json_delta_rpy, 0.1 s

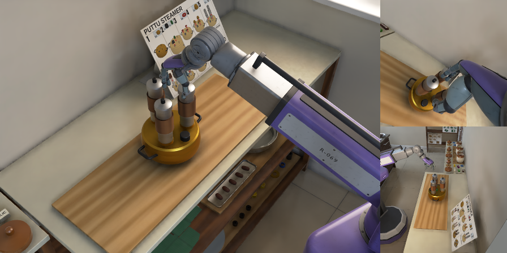R 653 281 350, 0 1 -100, 97 26 0, 58, tips 15 11 122, 24 84 123, 6 84 123, -8 31 78, -18 32 70. Base. Camera -201 689 1148, 62 -33 -71, -48 -88 -1

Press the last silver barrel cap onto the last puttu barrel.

{"arm": {"position": {"x": -0.9, "y": 0.1, "z": 0.1}, "grip": 0.65}}
